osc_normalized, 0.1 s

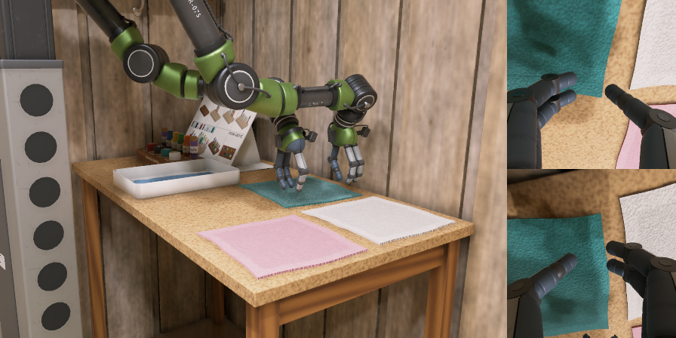R 597 -363 857, 4 -10 -99, -28 -96 9, 33, tips 0 -25 145, 12 25 146, -12 25 146. L 432 -316 856, 4 -7 -100, -27 -96 6, 32, tips 0 24 145, 12 -25 146, -12 -25 146. Base. Camera -479 -1083 1167, 69 69 -22, 71 -71 1

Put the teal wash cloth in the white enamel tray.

[0.000, 0.002, -0.043, 0.029, -0.004, 0.013, 0.56, 0.000, 0.014, 0.000, 0.000, -0.011, 0.000, 0.000, -0.010, 0.000, 0.003, 0.004, -0.048, 0.025, -0.016, 0.000, 0.52, 0.000, 0.006, 0.000, 0.000, -0.011, -0.002, 0.000, -0.006, 0.002, 0.000, 0.000, 0.000]
